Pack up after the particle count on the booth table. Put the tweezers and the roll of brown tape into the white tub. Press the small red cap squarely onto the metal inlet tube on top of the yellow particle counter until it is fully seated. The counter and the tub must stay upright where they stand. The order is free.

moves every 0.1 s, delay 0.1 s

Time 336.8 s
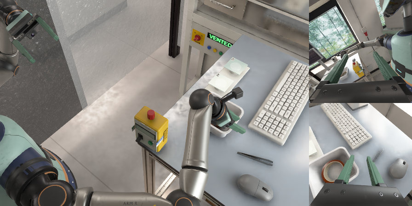C552 R572700381566574513518501402040e516672306 L423635404566507426429538440080e356697450

R512503483499518501500e501495510
R511504483500518501500
R512505481500518501500
R512507481500517502500
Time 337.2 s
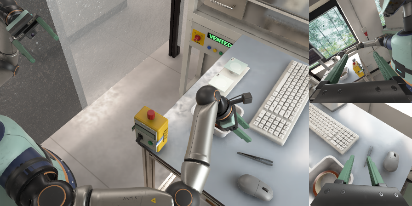C552 R577701373566575495491501400040e516670310 L423635404566507426429538440080e356697450

R514511481500517502500
R514513482500515501500
R512514486500511500500
R509513491500506500500
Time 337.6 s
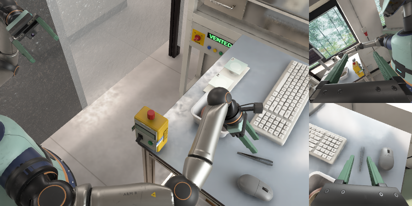C552 R583706365561577479468500405040e515671314 L423635404566507426429538440080e356697450

R505508496
R502503499
hold
hold
R503509498
